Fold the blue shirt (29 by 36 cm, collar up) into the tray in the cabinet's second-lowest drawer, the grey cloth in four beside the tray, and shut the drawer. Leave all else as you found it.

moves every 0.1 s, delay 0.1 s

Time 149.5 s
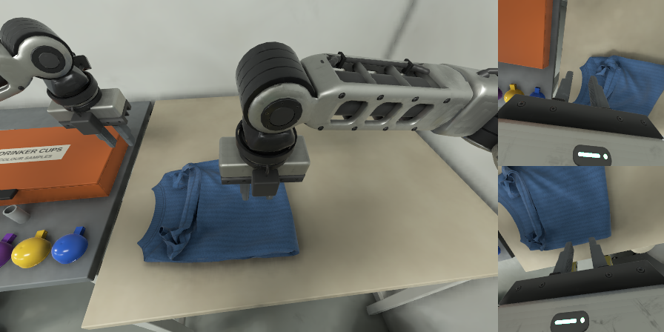C548 R505577305497599516600502505030e578534303 L429580341501597522600497507031e381536275 E500548

R542490510503501500500 L499489491501502500500
R542492510502501499500 L499491490501502501500
R542492511502501499500 L500489491
R542492511502501499500 L500489491500501501500
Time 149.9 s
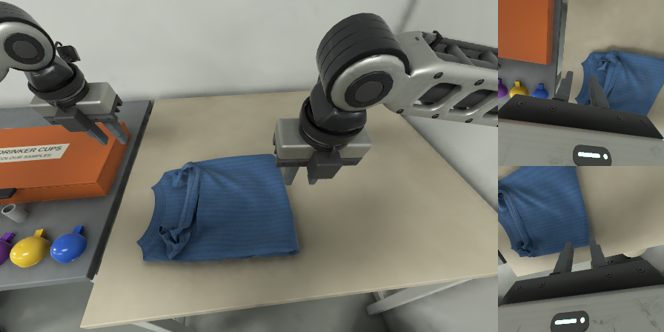C548 R523573309497598520600502504030e596532294 L428575337501597524600498504031e379534272 E500548

R542492510502501499500 L500490491501501501500
R541492509502501499500 L499490491501502501500
R538492509502502499500 L499490492
R534493509502502500500 L500491493501501500500
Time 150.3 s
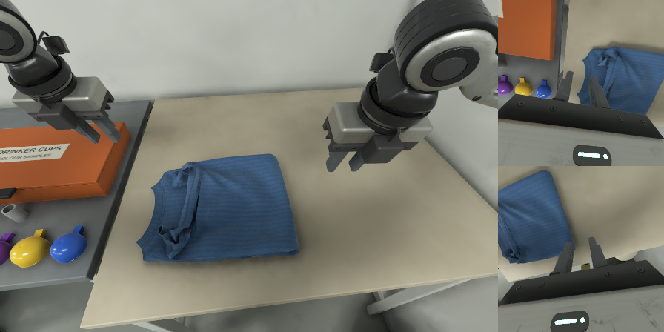C548 R542570313499597523600501503030e610531281 L428571333500597525600499502031e378532270 E500548

R529494508502501500500 L499493494
R523496506 L499495495500501500500
R517497504501500499500 L500496496
R509498503
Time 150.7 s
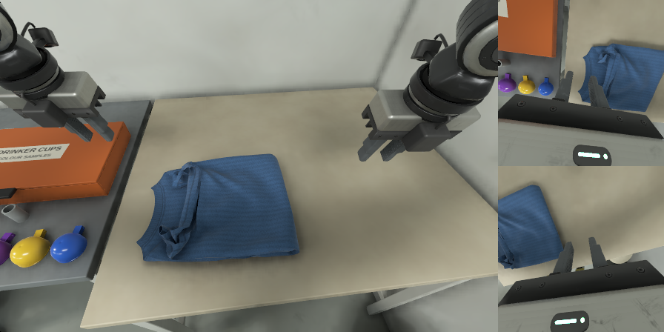C548 R554567316499597525600501501030e618530271 L428567330500597526600499501031e377531268 E500548

hold
R500500500
hold
R499500500500500500503 L500500500500500501503
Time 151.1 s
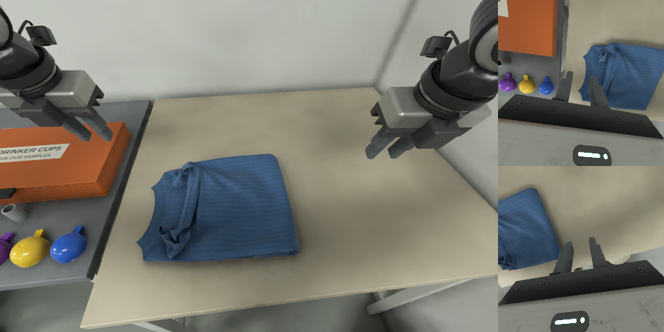C548 R557567317500597526600500501030e619530269 L428567330500597526600499501031e377531268 E500548

R497502501500498500500 L502502500500502501500
R494504501499495499503 L505503499499505501503
R491506502499493499500 L507505499499507501500
R489507503499491499506 L509506499499508501506
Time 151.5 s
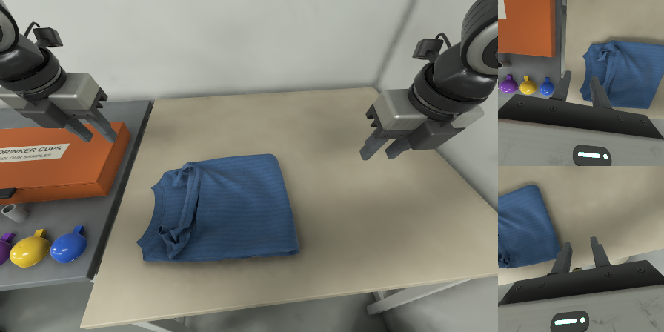C548 R555568317499597525600499506036e618531270 L429568329500597525600501496036e377531268 E500548

R486509503498488498500 L511508499498510501500
R484510503498486498506 L513509499497512501506
R482511504498486498500 L513510499497513501500
R482512504498485498506e488501515 L514510498498514502506
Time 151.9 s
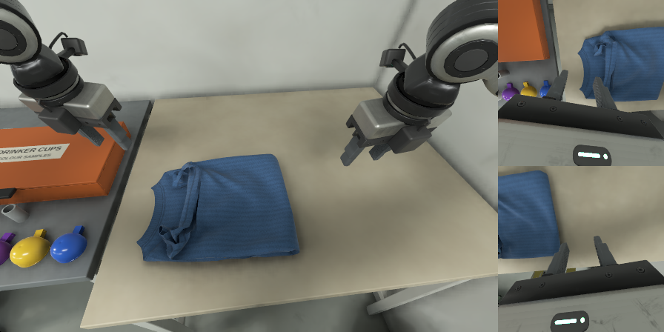C548 R549572319497597522597497524048e615532275 L434571329502598521598502480048e379533271 E500548

R482512504497484498500 L515510498498514502500
R482511504497484498506 L515510499497514502506e506500510
R481512504498484498500 L514509499497514502500e508500511
R481512504498485498506 L514509499497514502506e507503510
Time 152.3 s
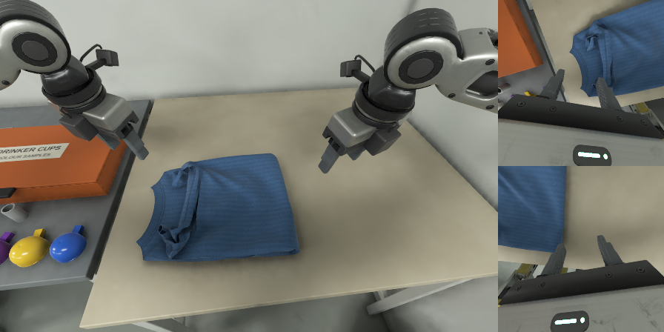C548 R541577320496598517588496547060e609533282 L440575328503598517591504459060e381534275 E500548

R482512504498485498500 L514511498497514501500
R482512504498484498506 L515511498498514501506
R482512503498484498500 L514510498498514502500
R481511503497485498506 L514509498497514502506
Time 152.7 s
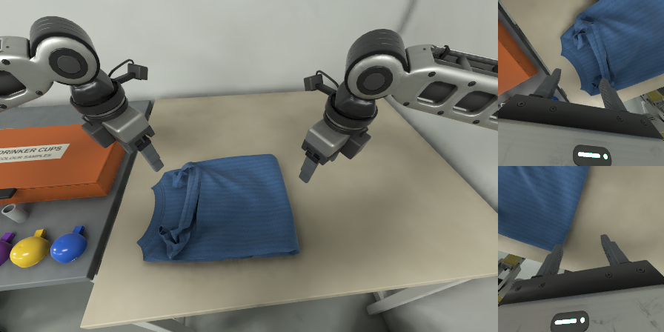C548 R533582322495599513575495566072e603535288 L447580327504599513580504441072e385536280 E500548

R481511504497485498500 L514510499497514502500
R482512504498484498506 L514510499498514502506
R483512504498484498500 L514510498498514502500
R482511504498484498506 L514510498497514501506
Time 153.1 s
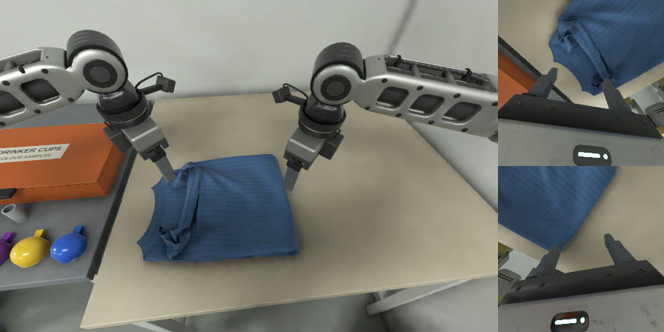C548 R525588324496600508557496582084e595538294 L453584327503600508566504425084e389538285 E500548

R482511504498484498500 L514510499497514501500
R482512504498485498506 L514510499498514502507
R482512504498485498500 L514510498498513502500
R482512504498484498504 L515511498497513502500
